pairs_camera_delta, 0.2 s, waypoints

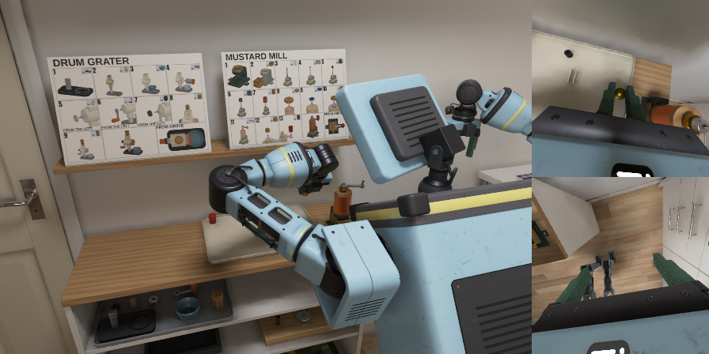R 631 -74 1145, 1 92 40, 97 -11 23, 110. L 135 46 1179, -16 47 87, 97 -11 24, 19. Base. Camera 674, -1 -92 -40

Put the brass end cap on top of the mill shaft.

R: position x=+0 y=+0 z=+0 | L: position x=+45 y=-29 z=-11 rotation rx=-2.2 ry=+0.2 rz=-0.4 grip=-19 | base forward=+0 left=+0 turn_left=+0.0
